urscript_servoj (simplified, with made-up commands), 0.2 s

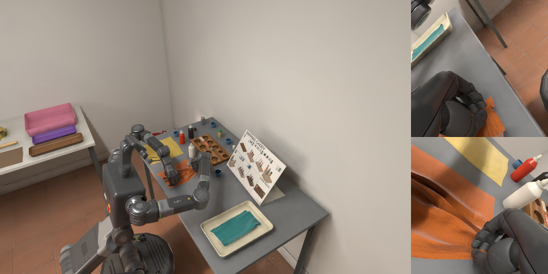R joints 96 11 -76 73 98 -67 -32, 553 92 14, 0 1 -100, 0 100 1, 0, tips 15 43 122, 20 56 125, 4 56 124, -13 53 122, -28 54 109. L joints 107 52 -92 132 99 -52 -13, 353 68 14, 0 -2 -100, 0 100 -2, 0, tips 16 -45 121, 20 -59 124, 4 -59 124, -13 -58 122, -28 -60 109. Torso joints 137. Base. Camera -29 -1149 1281, 39 72 -58, 87 -49 -2
right: servoj([1.6764, 0.1887, -1.3247, 1.2734, 1.7108, -1.1677, -0.5564])
right: rq_move(255)
right: set_thumb([0.015, 0.043, 0.122])
right: set_index([0.020, 0.056, 0.125])
right: set_middle([0.004, 0.056, 0.124])
right: set_ring([-0.013, 0.053, 0.122])
right: set_little([-0.028, 0.054, 0.109])
left: servoj([1.8590, 0.9155, -1.5982, 2.3101, 1.7354, -0.9012, -0.2268])
left: rq_move(255)
left: set_thumb([0.016, -0.045, 0.121])
left: set_index([0.020, -0.059, 0.124])
left: set_middle([0.004, -0.059, 0.124])
left: set_ring([-0.013, -0.058, 0.122])
left: set_little([-0.028, -0.060, 0.109])
set_torso([0.137])
set_base([0.000, 0.000, 0.0000])

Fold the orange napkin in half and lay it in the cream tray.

right: servoj([1.6747, 0.1874, -1.3263, 1.2716, 1.7091, -1.1660, -0.5573])
right: set_thumb([0.017, 0.053, 0.118])
right: set_index([0.020, 0.050, 0.122])
right: set_middle([0.004, 0.054, 0.123])
left: servoj([1.8584, 0.9152, -1.5986, 2.3092, 1.7343, -0.9012, -0.2275])
left: set_thumb([0.016, -0.050, 0.118])
left: set_index([0.021, -0.053, 0.122])
left: set_middle([0.004, -0.057, 0.123])
left: set_ring([-0.013, -0.057, 0.122])
left: set_little([-0.028, -0.059, 0.109])
set_base([0.000, 0.000, -0.0002])
